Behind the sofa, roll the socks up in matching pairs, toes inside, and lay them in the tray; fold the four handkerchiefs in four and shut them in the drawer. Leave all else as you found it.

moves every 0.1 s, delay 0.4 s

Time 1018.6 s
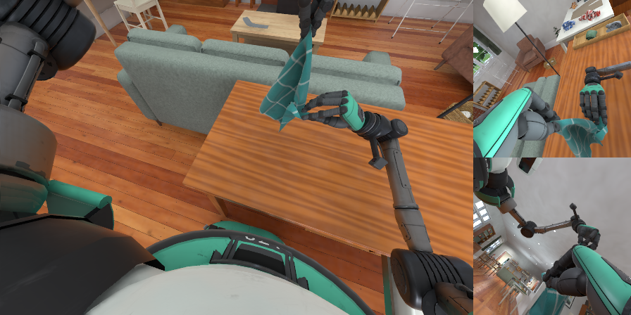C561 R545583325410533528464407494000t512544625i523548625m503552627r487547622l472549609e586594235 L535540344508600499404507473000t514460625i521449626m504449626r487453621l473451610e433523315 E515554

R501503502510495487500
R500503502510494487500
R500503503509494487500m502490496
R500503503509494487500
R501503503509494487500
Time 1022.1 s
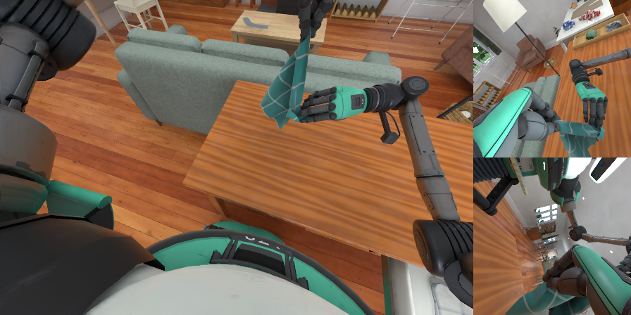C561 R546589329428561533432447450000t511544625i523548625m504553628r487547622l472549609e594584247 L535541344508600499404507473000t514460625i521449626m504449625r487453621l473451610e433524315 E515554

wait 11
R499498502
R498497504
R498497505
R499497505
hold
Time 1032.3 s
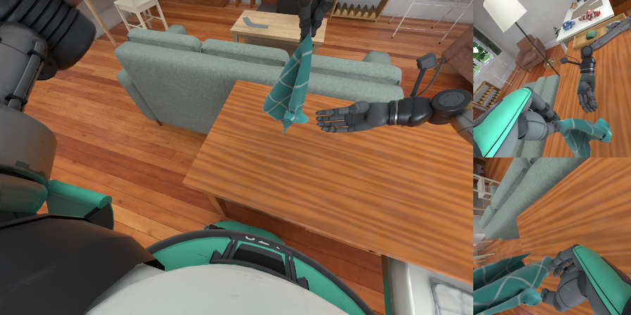C561 R559588331400507499505582557030t515524624i521569625m504569625r488570622l473572609e620560232 L535540344508600499404507473000t514460625i521449626m504449626r487453621l473451610e433523315 E515554

R493499499483496501500
R495500499489497501500
R498499499496499500500
hold
hold
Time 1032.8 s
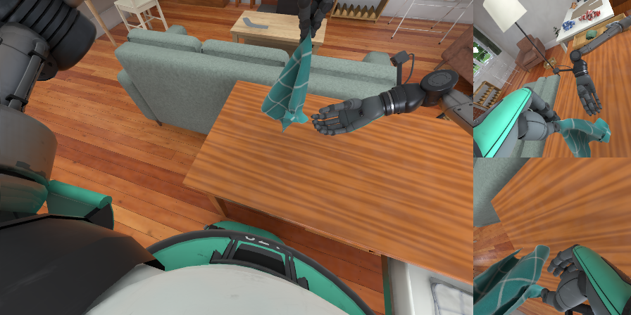C561 R556588331401502489499596527030t515524624i521569625m504569625r488570622l473572609e616559243 L535541344508600499404507473000t514460625i521449626m504449626r487453621l473451610e433524315 E515554

R500500500
hold
hold
hold
R495500499
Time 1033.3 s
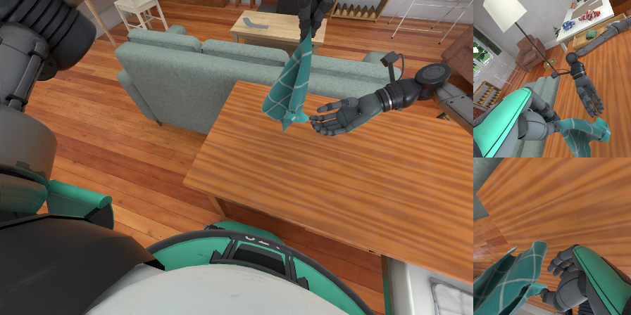C561 R555588330401500487498599517030t515524624i521569625m504569625r488570622l473572609e615559246 L535541344508600499404507473000t514460625i521449626m504449626r487453621l473451610e433524315 E515554

R490500497
R487501497
R487500497
R487500497
R488500497
R488500497
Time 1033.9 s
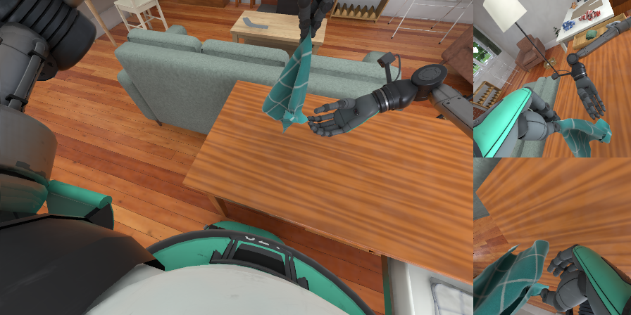C561 R552588329401500487498599517030t515524624i521569625m504569625r488570622l473572609e615559246 L535541344508600499404507473000t514460625i521449626m504449626r487453621l473451610e433524315 E515554

R489500497
R493500498501500501500
R497500499
R500500500500500500500
hold
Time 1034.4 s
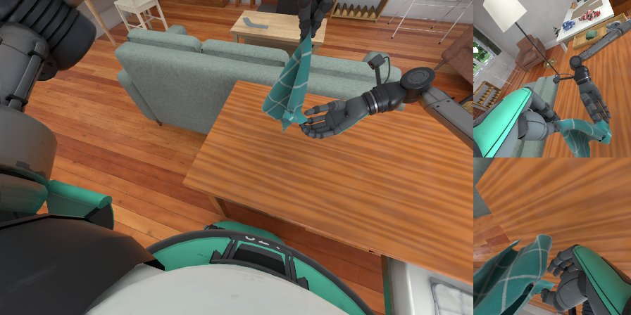C561 R545588328401500487498598517030t515524624i521569625m504569625r488570622l473572609e614560246 L535541344508600499404507473000t514460625i521449626m504449626r487453621l473451610e433524315 E515554

Rt500503500i500499500m500498500r500497500l500497500
R498500500t500505500i500496500m500496500r500494500l500495500
R497500500m500496500
R497500500t500504500i500496500m500496500r500494500l500495500
R497500500t500504500i500496500m500495500r500494500l500495500
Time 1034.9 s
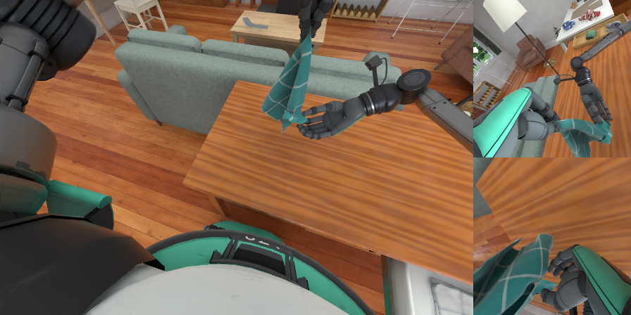C561 R544588328401500487498598518030t515524624i521569625m504569625r488570622l473572609e614561245 L535541344508600499404507473000t514460625i521449626m504449626r487453621l473451610e433524315 E515554

R497499500i500496500r500494500l500495500
R497499500t500504500i500496500m500495500r500494500l500495500
Rt500504500i500496500m500495500r500494500l500495500
Rt500504500i500496500m500495500r500494500l500495500
Rt500504500i500496500m500495500r500494500l500495500
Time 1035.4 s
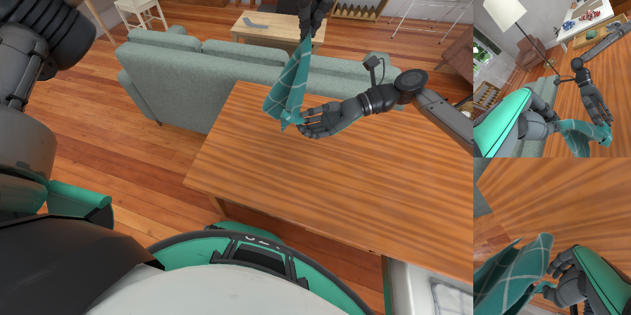C561 R543588328401500487498598518018t515531624i521564625m504563625r487560622l473564609e614561246 L535541344508600499404507473000t514460625i521449626m504449626r487453621l473451610e433524315 E515554

Rt500504500i500496500m500495500r500494500l500495500
Rt500504500i500496500m500495500r500495499l500495500
R500500500t500504500i500496500m500495500l500495500
Rt499505500i500495500m500495500l500495500
Rt499505500i500495500m500495500r500499500
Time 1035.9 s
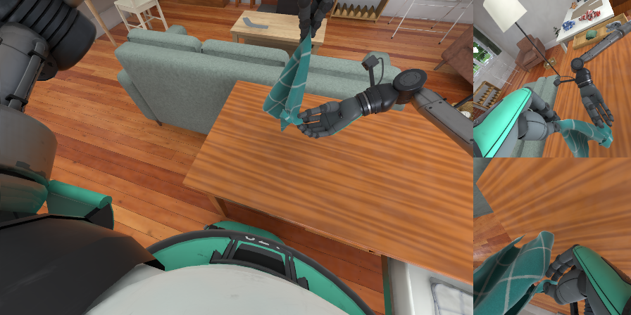C561 R542588328401500487498598518006t515536624i521558625m504556625r487551622l473557609e614561246 L535541344508600499404507473000t514460625i521449626m504449626r487453621l473451610e433524315 E515554

Rt500506500i500495500
Rt500507499i500494498
Rt500508497i500496498m500497498
Rt501515494i499492497m500494497
Rt502522491i499488496m501492496
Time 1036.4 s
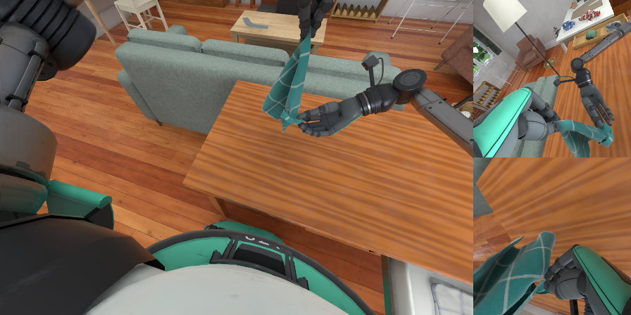C561 R542588328401500487498598518000t515539625i521553626m504550626r487547621l472550609e614561246 L535541344508600499404507473000t514460625i521449626m504449626r487453621l473451610e433524315 E515554

Rt502523491
Ri499488495
hold
hold
hold
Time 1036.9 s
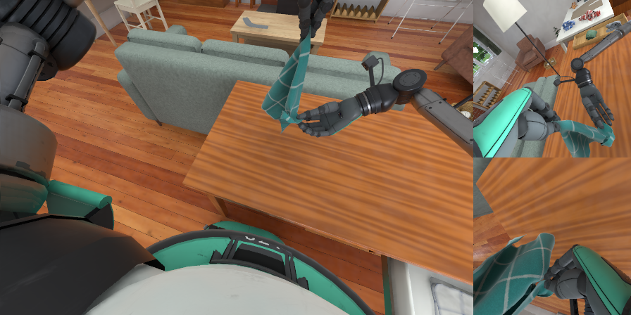C561 R542588328401500487498598518000t515541625i522551626m504549626r487547621l473549609e614561246 L535541344508600499404507473000t514460625i521449626m504449626r487453621l473451610e433524315 E515554

hold
R501499500501500499500 L499499500
R504497500505498497500 L495500502499498499500
R507495500509496494500 L492500504498496498500
R508493501511495493500 L490501505498495498500e490499498
R508492501512494492500 L490501505498495498500
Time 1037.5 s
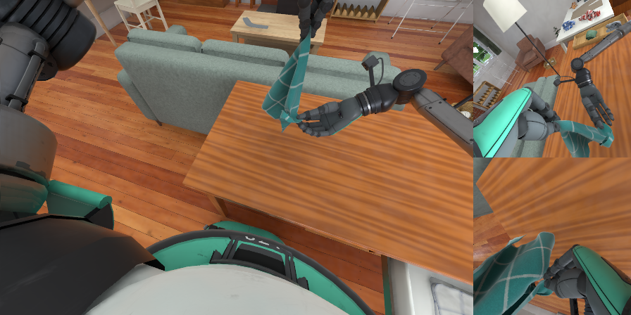C561 R542588328401500487498598518000t516542625i523551626m504549626r487547621l473549609e614561246 L535541344508600499404507473000t514460625i521449626m504449626r487453621l473451610e433524315 E515554

R509492501512494492500 L491501505498495498500
R509492501512495492500 L491501505498494498500
R508492501512495493500 L491502504498494498500
R507491501512494493500e505490498 L491502504498495498500
R507490502512494492500 L491502504498495498500
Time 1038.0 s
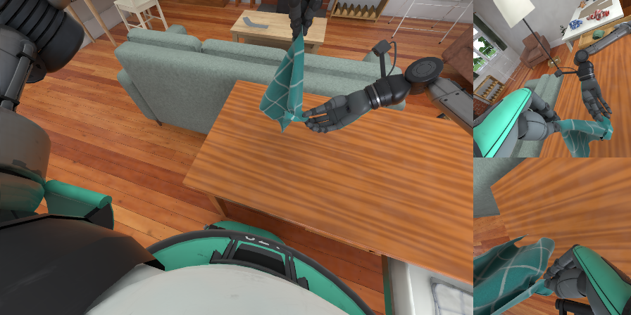C561 R546586328403514480507593535000t515542625i523551626m504549626r487547621l473549609e615559245 L531541346511599496406509466000t514460625i521449626m504449626r487453621l473451610e429524314 E515554

R507490502512495492500 L491502504498495498500
R507491501512495493500 L492503504498495498500
R507490501512495493500 L492504503498495498500
R507490502512495492500 L492504503498495498500
R506489502512494492500 L492504503498495497500
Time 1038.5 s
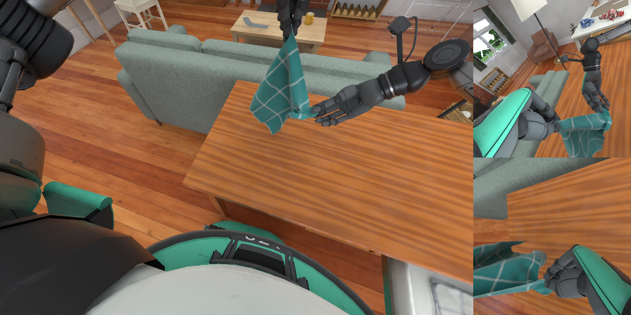C561 R550582329408530476513583554000t515542625i523551626m504549626r487547621l473549609e618554244 L527542348515599494410511457000t514460625i521449626m504449626r487453621l473451610e424525313 E515554

R506489502512494493500 L493505503497495498500
R506489502512495493500 L493505504497495498500
R506489502512495492500 L493505503498495498500
R505489502512495492500 L493505502498495498500
R504488502512495493500 L494505502498495498500
